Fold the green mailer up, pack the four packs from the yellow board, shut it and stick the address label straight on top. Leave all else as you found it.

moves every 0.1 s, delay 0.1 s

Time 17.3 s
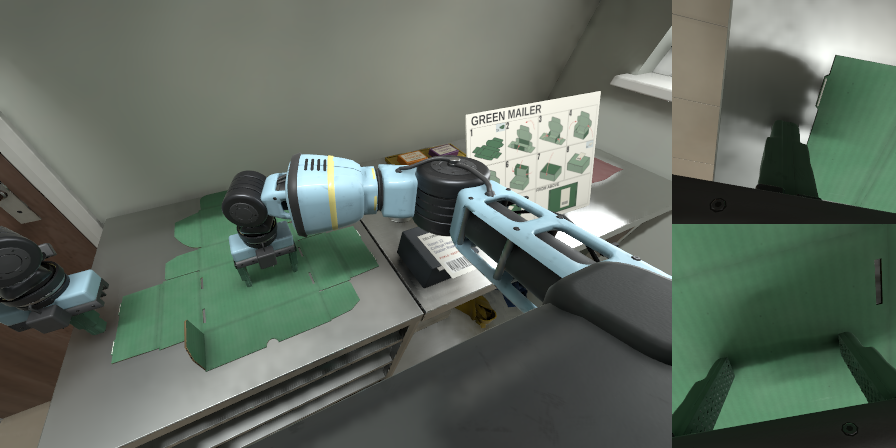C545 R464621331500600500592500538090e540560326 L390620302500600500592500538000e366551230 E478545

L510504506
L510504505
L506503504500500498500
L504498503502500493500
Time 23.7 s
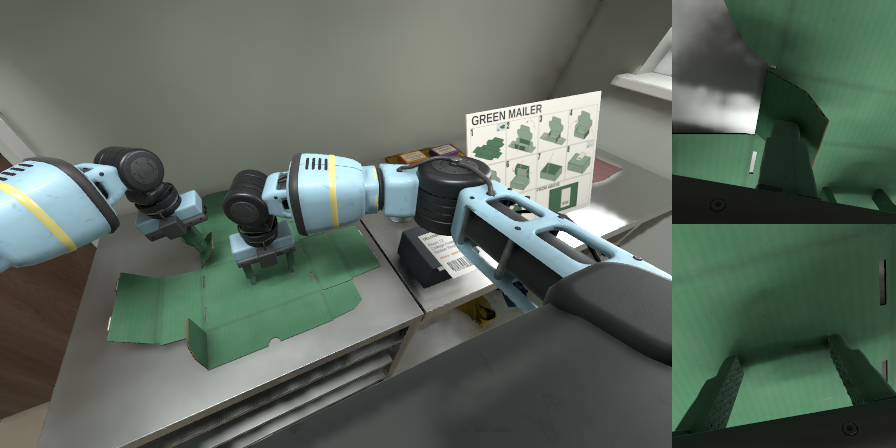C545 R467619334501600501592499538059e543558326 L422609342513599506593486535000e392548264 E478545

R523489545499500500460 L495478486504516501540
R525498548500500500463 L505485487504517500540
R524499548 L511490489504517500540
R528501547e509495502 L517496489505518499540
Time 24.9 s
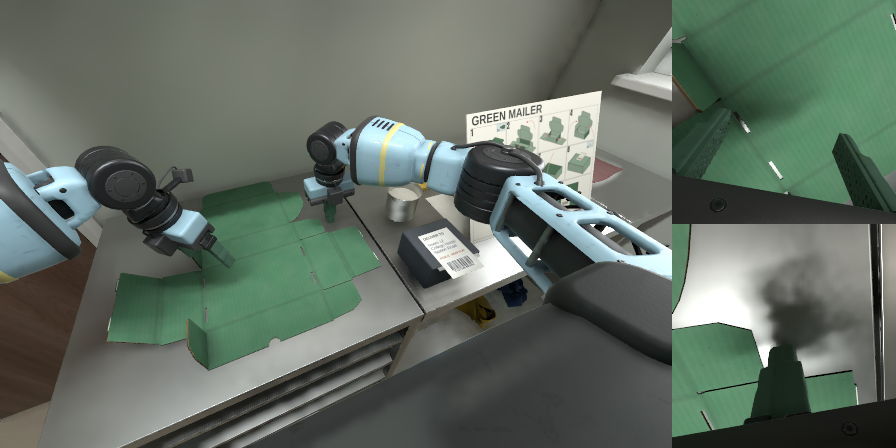C545 R495618373500600500592500539000e558557328 L441603329521597515590487458101e385548258 E478545

L523512501505518499500
L522515503505518499500
L522515504505517499500
L522515504505517499500
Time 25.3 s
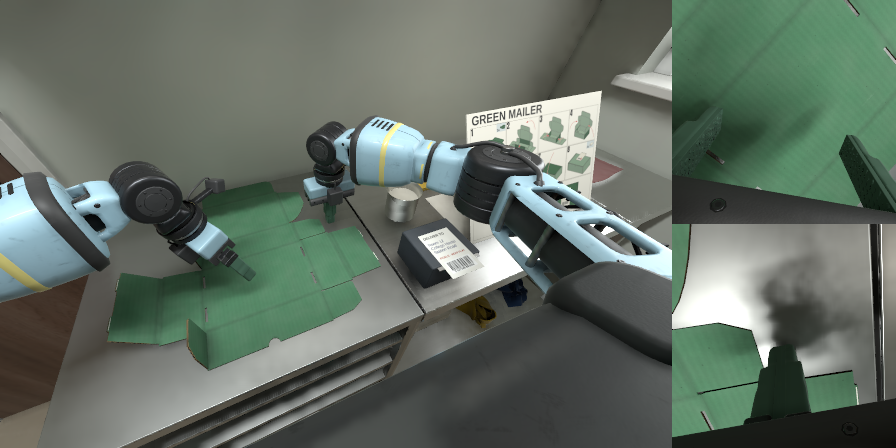C545 R495618373500600500592500539000e558557328 L451608329526595516575490435101e389553261 E478545

L522515503505517499500e511508508
L522515503505517499500
L522515504505517499500
L523515503505518499500
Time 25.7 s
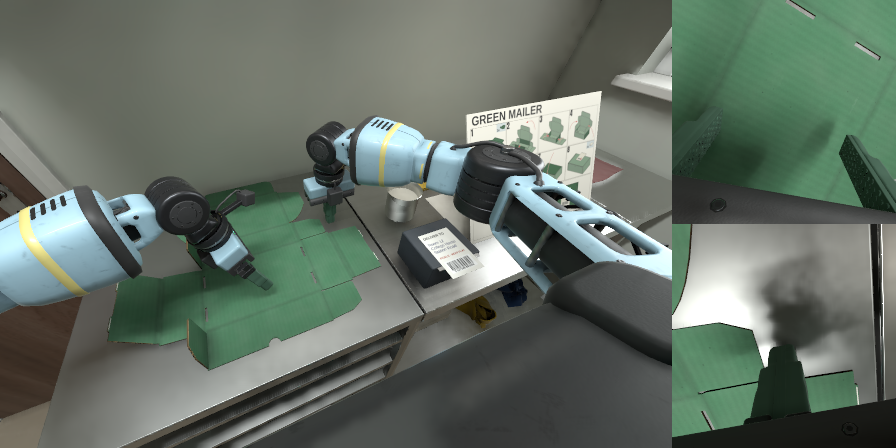C545 R495618373500600500592500538000e558557328 L460614331531594515555495417101e394557264 E478545

L521515503505516499500
L512517502503510500500
L504518501
R500501500 L500514499
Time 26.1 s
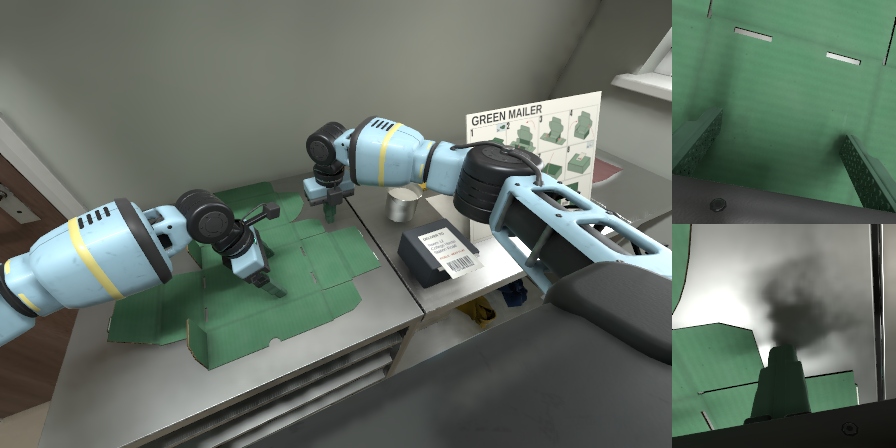C545 R495618373500600500592500538000e558557328 L467620333535593515538500408100e398561267 E478545

hold
hold
hold
hold
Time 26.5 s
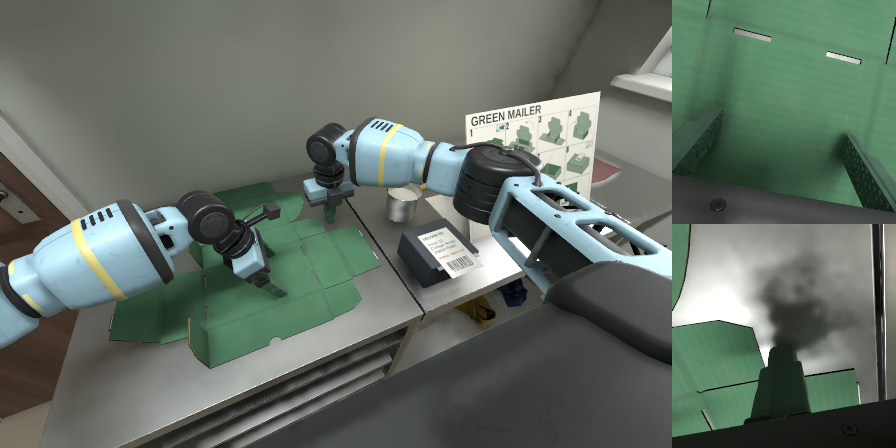C545 R495619373500600500592500538000e558557328 L467620333535592515538500408100e397561267 E478545

hold
hold
R499499503
hold
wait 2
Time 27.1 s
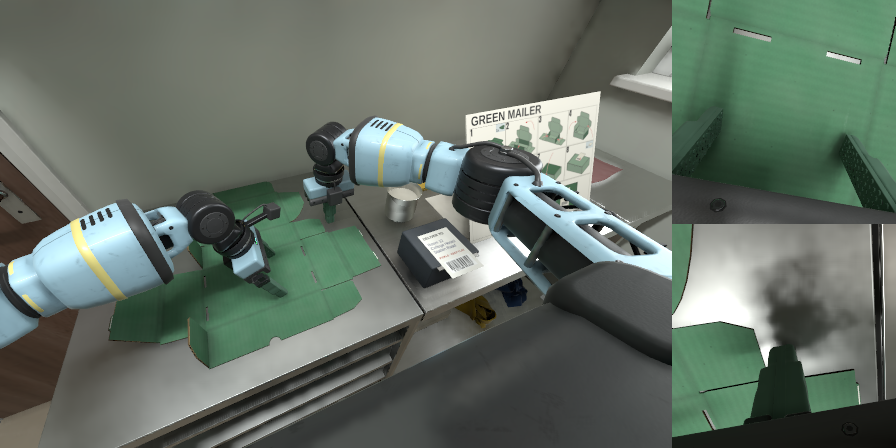C545 R495618373500600500592500539000e557557328 L467620333535592515538500408100e397561267 E478545

R498508500
R494515499
R491512497
R490504497
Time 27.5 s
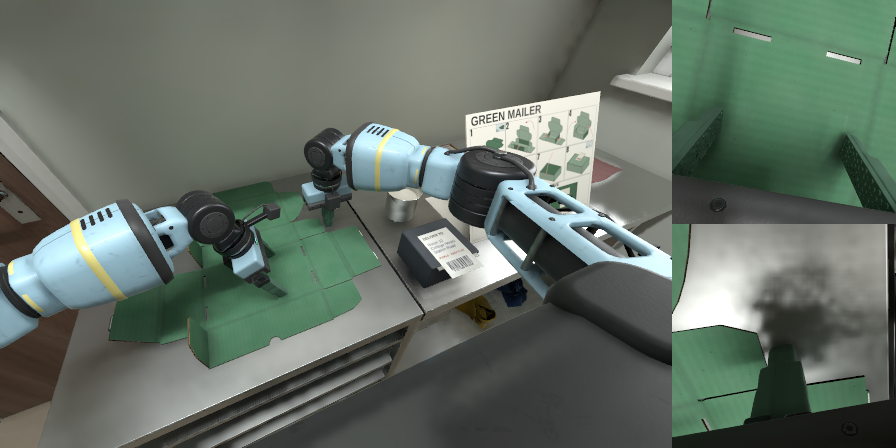C545 R494621373500600500592500538000e556559328 L467620333535592515538500408100e397561267 E478545

R492504497
R495502499499499501500
R495495499496499507500
R493487499494500513500e516497502
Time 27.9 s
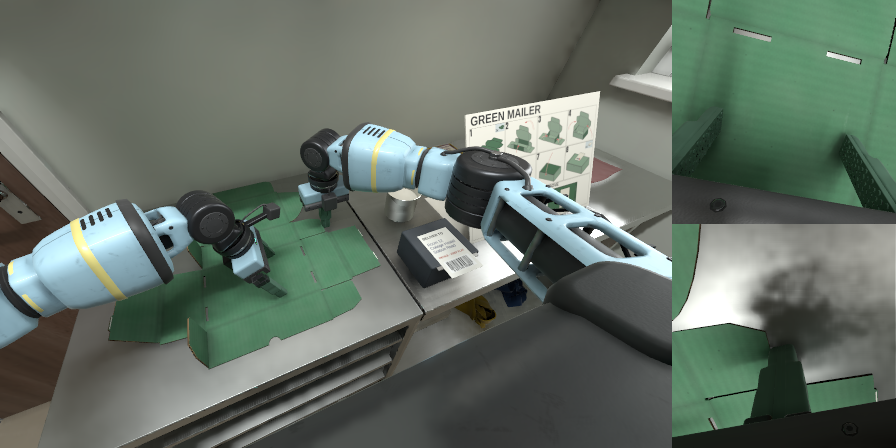C545 R492621372499600500592501539000e555559328 L467620333535593515538500408100e397561267 E478545

R491481497493500516500e518497501
R488480497494500516500e515500500
R483481495495499512500e506499499
R479485492497499506500e496497501
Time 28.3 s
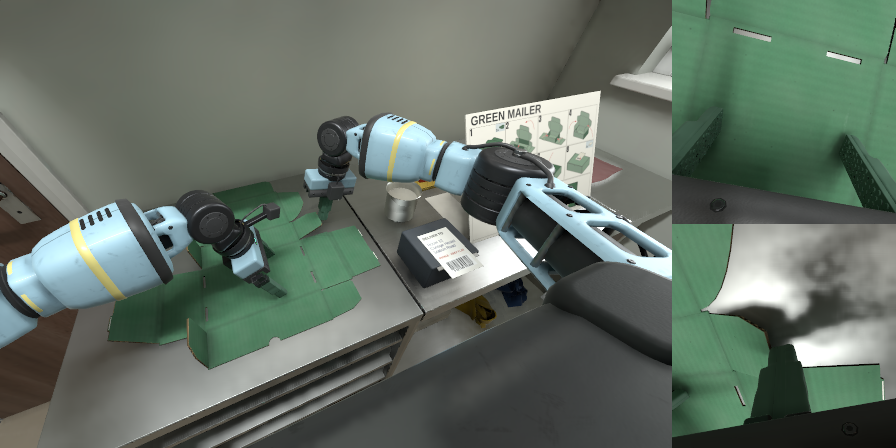C545 R490613371479597491590523537000e561558328 L467620333535593515539500408100e397561267 E478545

R475488491500500500500e486494501
R473495490502500496500e478494500
R472500489503499493500
R476499491503500493500
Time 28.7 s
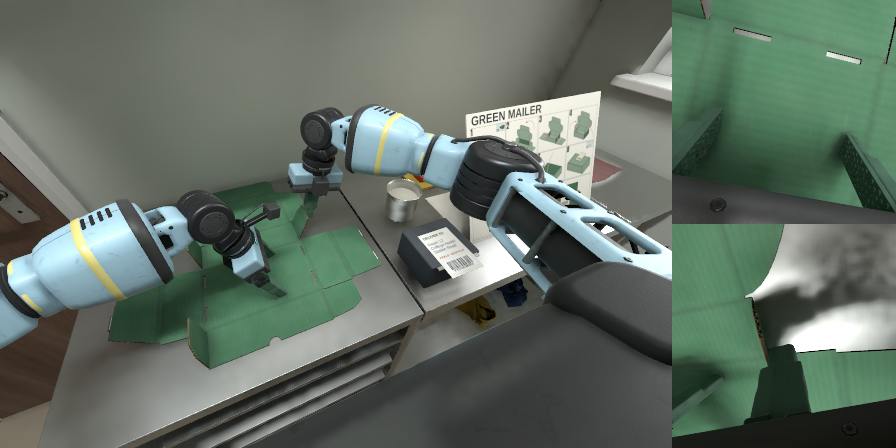C545 R481608367481598492590521538000e557556329 L467620333535592515539500408100e398561267 E478545

R473504490501500497500
R470510489499500502500
R471518489497500507500
R476523491496500509500
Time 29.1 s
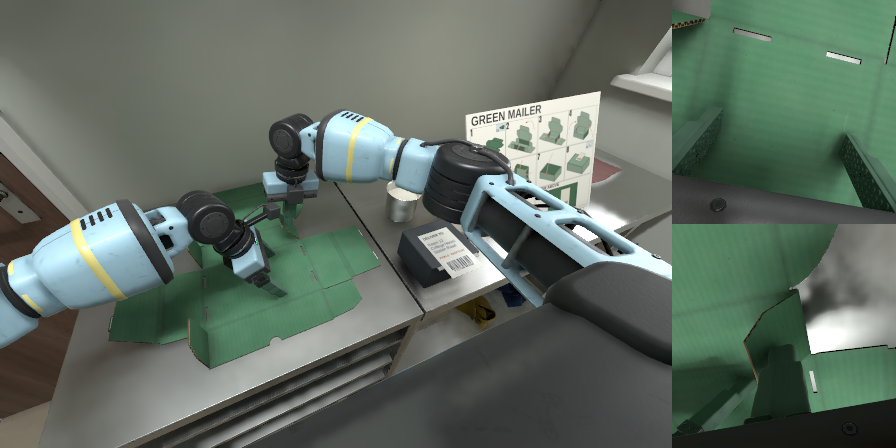C545 R467612362481598492590521538000e544557327 L467620333535592515539500408100e398561267 E478545

R483523494497500507500
R490520497498500505500
R495512499
R500503501500500500500
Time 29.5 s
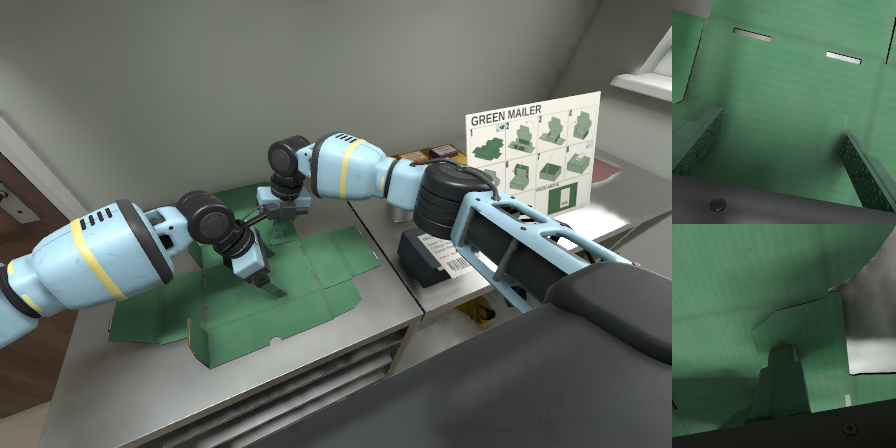C545 R463619360473596489588529537000e542562326 L467620333535593515539500408100e397561267 E478545

R513489506502500494500e504486505
R528474513504500488500
R540474519506500484500
R545487518507500484500
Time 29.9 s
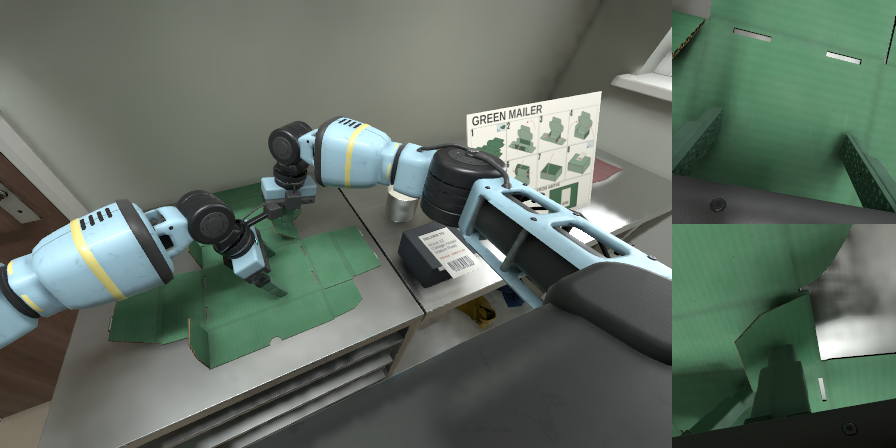C545 R471611363485599494591517538000e545557327 L467620333535592515539500408100e398561267 E478545

R548497511505500488500
R551503503502500493500
R553505496501500497500e551498502
R553506492e555498498
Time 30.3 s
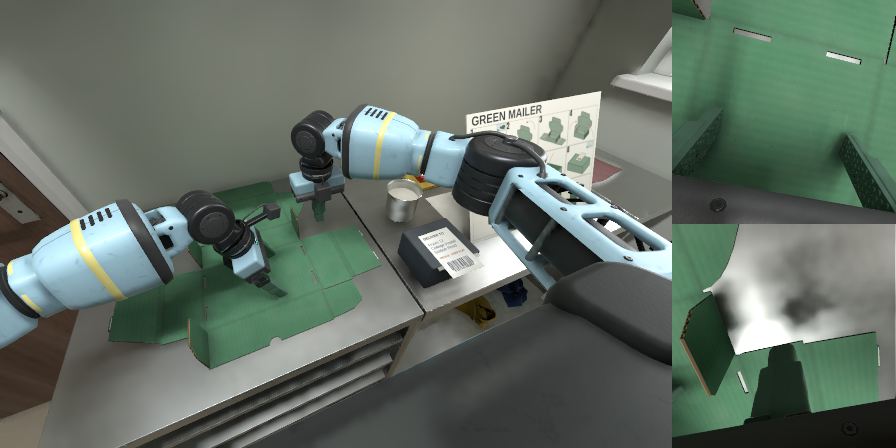C545 R492610365500600500592500539000e557553329 L467620333535592515539500408100e398561267 E478545

R552508490e554501494
R552511489e551503491
R550516487
R545518487
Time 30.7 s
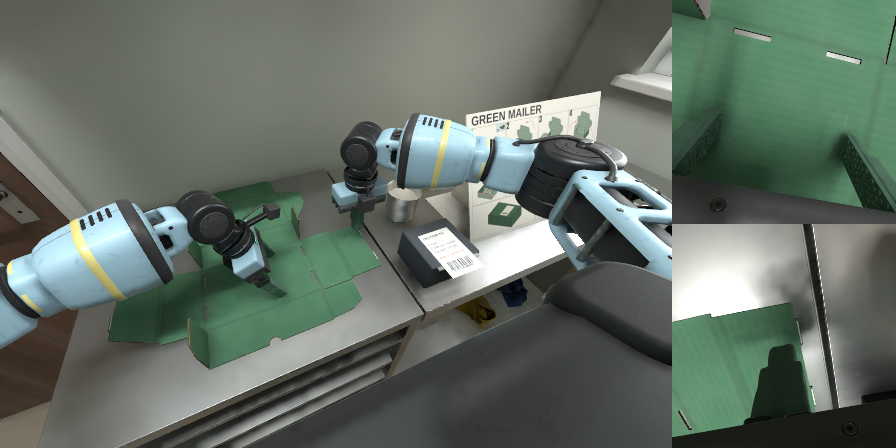C545 R517615359500600501592500539000e586554325 L467620333535592515539500408100e397561267 E478545

R527512492
R509505498
R500501501
hold
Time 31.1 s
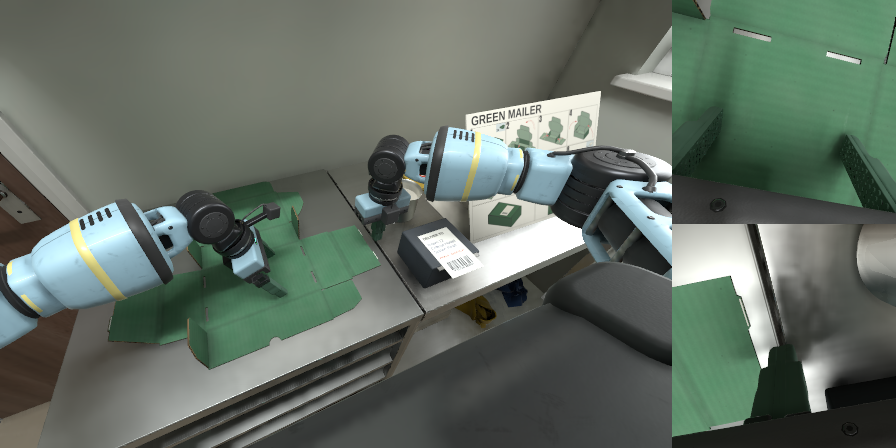C545 R524618357500600500592500539000e593555322 L467620333535592515539500408100e397561267 E478545

hold
hold
hold
R500502501
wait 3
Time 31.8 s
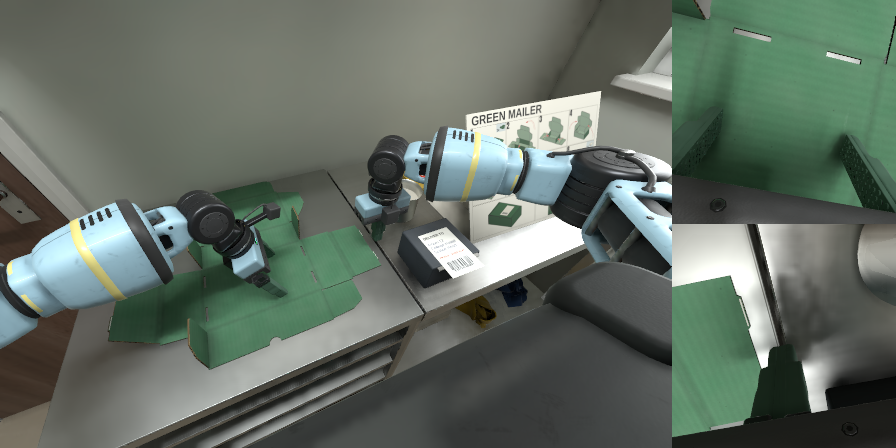C545 R524618357500600500592500539000e592555322 L467620333535592515539500408100e397561267 E478545

R497509500
R493515499
R490512497
R489504497
